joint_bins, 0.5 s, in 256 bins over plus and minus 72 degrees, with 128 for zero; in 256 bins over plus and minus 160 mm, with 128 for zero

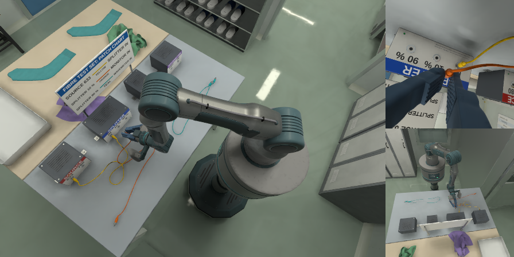R joints -25 67 117 17 -63 1, 612 200 91, 85 12 -51, -13 99 0, 9. Torso joints 397. Base. Camera 202 390 1082, 13 -37 -92, -86 -50 8

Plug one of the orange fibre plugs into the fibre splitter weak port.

131 130 120 133 134 125 1 128 128 128 128
